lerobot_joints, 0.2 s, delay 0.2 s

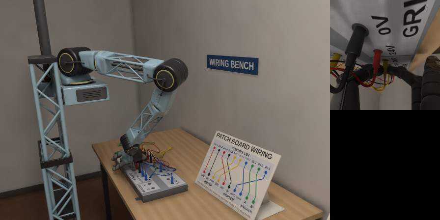R joints 52 92 11 132 120 33 18, 323 68 61, 25 68 -69, -95 32 -3, 6, tips 0 -15 156, 30 114 166, 0 14 159, -30 117 163. Torso joints 827. Base. Camera -149 -1488 765, 39 89 -24, 91 -41 -5
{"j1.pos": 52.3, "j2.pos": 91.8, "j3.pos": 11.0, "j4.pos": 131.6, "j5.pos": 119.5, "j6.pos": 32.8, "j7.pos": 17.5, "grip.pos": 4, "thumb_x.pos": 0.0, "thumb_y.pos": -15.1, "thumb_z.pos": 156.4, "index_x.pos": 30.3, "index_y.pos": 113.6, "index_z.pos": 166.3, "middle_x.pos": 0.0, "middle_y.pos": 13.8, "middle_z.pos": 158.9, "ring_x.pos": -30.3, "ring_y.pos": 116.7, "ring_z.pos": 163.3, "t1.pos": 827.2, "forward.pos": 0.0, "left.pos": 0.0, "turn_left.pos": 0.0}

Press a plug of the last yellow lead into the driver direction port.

{"j1.pos": 52.3, "j2.pos": 93.2, "j3.pos": 10.8, "j4.pos": 130.0, "j5.pos": 119.0, "j6.pos": 32.5, "j7.pos": 17.9, "grip.pos": 0, "thumb_x.pos": 0.0, "thumb_y.pos": 1.3, "thumb_z.pos": 147.0, "index_x.pos": 30.3, "index_y.pos": 109.4, "index_z.pos": 169.0, "middle_x.pos": 0.0, "middle_y.pos": -14.0, "middle_z.pos": 140.5, "ring_x.pos": -30.3, "ring_y.pos": 103.9, "ring_z.pos": 171.8, "t1.pos": 826.4, "forward.pos": 0.1, "left.pos": 0.0, "turn_left.pos": 0.0}
